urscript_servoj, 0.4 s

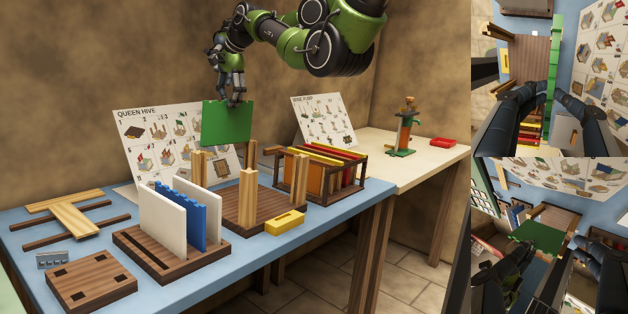R joints 17 49 40 70 -112 100, 657 -237 369, -27 50 -82, -14 -86 -48, 75, tips 0 -46 146, 12 46 147, -12 46 147. L joints -37 26 83 -12 -74 -167, 570 -106 302, -4 8 -100, 93 -37 -7, 5, tips 0 12 145, 12 -9 146, -12 -9 147. Torso joints 815. Base. Camera 114 828 455, 40 -87 -29, -90 -43 3
servoj([0.2928, 0.8630, 0.6991, 1.2131, -1.9615, 1.7418]) # right
rq_move(104) # right
set_thumb([0.000, -0.046, 0.146]) # right
set_index([0.012, 0.046, 0.147]) # right
set_middle([-0.012, 0.046, 0.147]) # right
servoj([-0.6378, 0.4519, 1.4462, -0.2078, -1.2946, -2.9151]) # left
rq_move(246) # left
set_thumb([0.000, 0.012, 0.145]) # left
set_index([0.012, -0.009, 0.146]) # left
set_middle([-0.012, -0.009, 0.147]) # left
set_torso([0.815])
set_base([0.000, 0.000, 0.0000])

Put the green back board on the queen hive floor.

rq_move(103) # right
set_thumb([0.000, -0.047, 0.146]) # right
servoj([-0.6453, 0.4459, 1.3964, -0.2214, -1.2442, -2.8877]) # left
rq_move(255) # left
set_thumb([0.000, -0.002, 0.139]) # left
set_index([0.012, 0.003, 0.140]) # left
set_middle([-0.012, 0.003, 0.141]) # left
set_base([0.000, 0.000, -0.0001])
